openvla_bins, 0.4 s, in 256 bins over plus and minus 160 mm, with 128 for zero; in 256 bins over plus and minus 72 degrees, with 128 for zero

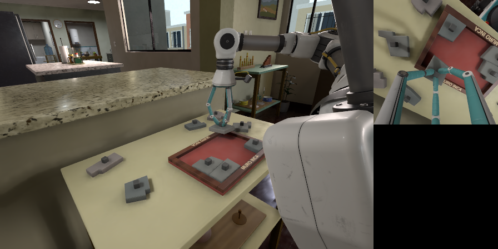R 139 -8 730, 3 92 39, -71 30 -64, 13, tips 0 -10 199, 12 7 199, -12 7 199. Base. Camera 1104, -4 -92 -39

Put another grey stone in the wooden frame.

136 137 133 128 128 128 0 128 128 128 128 128 128 128 128 128 128 128 128
